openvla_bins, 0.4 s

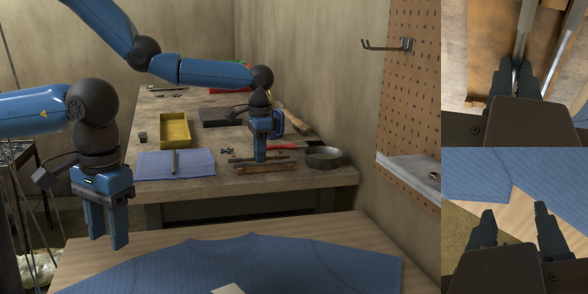R -185 145 679, 1 94 34, 82 19 -54, 44. L 113 27 1178, 3 94 33, 16 32 -93, 10. Base. Camera 450, -3 -94 -33

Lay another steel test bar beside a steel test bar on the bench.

128 128 128 128 128 128 120 127 121 126 128 128 128 0 128 128 128
